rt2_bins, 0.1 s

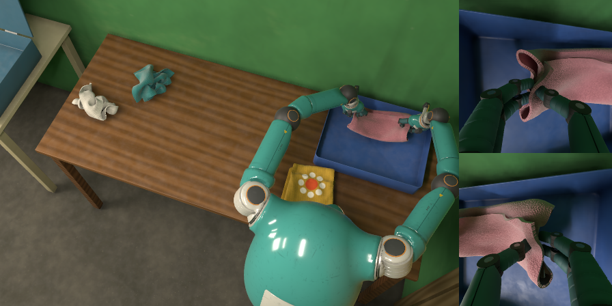R 712 -192 107, 27 30 -91, 16 -95 -27, 6, tips 0 -12 144, 12 11 145, -12 11 145. L 692 15 104, 31 -25 -92, -2 -97 26, 0, tips 0 8 143, 12 -10 145, -12 -9 145. Base. Camera -450 37 1775, 40 21 -89, 41 -91 -3

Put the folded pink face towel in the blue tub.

0 128 128 120 129 127 128 255 128 128 128 128 128 128 128 128 128 128 128 120 128 127 128 255 128 128 128 128 128 128 128 128 128 128 128 128
